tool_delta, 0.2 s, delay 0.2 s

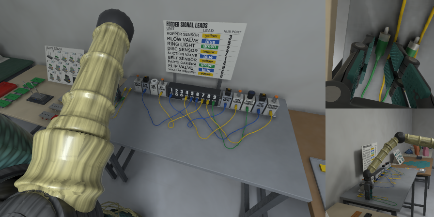R -374 700 842, 0 100 0, 94 0 -35, 28. Base. Camera 722, -5 70 71, 100 7 0

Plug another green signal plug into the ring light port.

R500500500500500500472 B500500500
